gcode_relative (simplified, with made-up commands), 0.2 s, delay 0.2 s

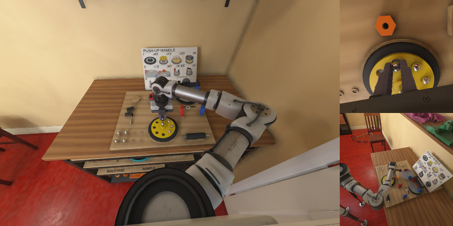R 668 6 59, 0 0 -100, -1 -100 0, 15. Base. Head -4 49. Camera 248 -6 576, 66 -5 -75, -7 -100 0

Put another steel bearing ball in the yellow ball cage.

G91 G1 X0.0 Y0.0 Z0.0 A0.0 B0.0 C0.0 S0.5
